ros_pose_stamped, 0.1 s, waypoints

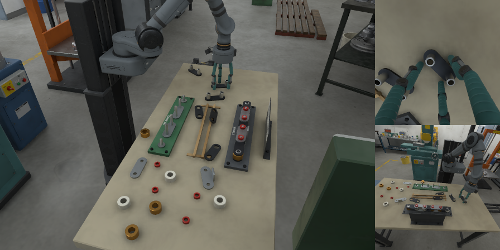R 494 108 865, 0 0 -100, -31 95 0, 68. Base. Camera 652 -1127 1581, -21 76 -62, 97 26 -1
pose: {position: {x: 0.4937, y: 0.1084, z: 0.8651}, orientation: {x: -0.157, y: 0.988, z: -0.001, w: 0.002}}
gripper: {position: 0.0680}
base: {forward: 0.0000, left: 0.0000, turn_left: 0.000}

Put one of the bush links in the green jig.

pose: {position: {x: 0.4937, y: 0.1084, z: 0.8655}, orientation: {x: -0.156, y: 0.988, z: -0.001, w: 0.002}}
gripper: {position: 0.0441}
